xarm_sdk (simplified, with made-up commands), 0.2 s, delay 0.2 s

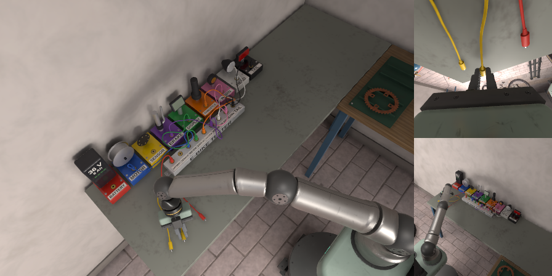R 550 434 48, -44 24 -87, -48 -88 0, 12. Camera 277 479 1117, 39 -32 -86, -72 -69 -7
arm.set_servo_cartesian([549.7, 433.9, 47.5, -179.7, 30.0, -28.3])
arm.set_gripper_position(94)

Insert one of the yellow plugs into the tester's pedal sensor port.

arm.set_servo_cartesian([612.0, 344.4, 104.1, -179.9, 11.4, -13.1])
arm.set_gripper_position(0)
